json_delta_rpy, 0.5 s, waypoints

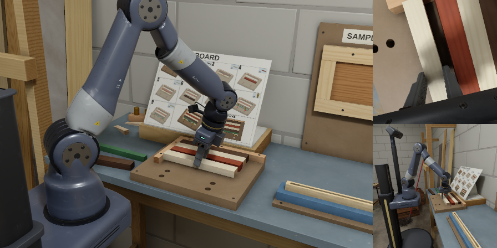R 406 -182 57, 0 27 -96, 100 0 0, 29. Base. Camera -556 -619 601, 83 42 -38, 46 -89 2

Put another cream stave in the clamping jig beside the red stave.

{"arm": {"position": {"x": -0.2, "y": 3.5, "z": -3.5}, "rotation": {"roll": 0.1, "pitch": 0.0, "yaw": -0.1}, "grip": 0.39}, "base": {"forward": 0.2, "left": 0.0, "turn_left": 0.0}}
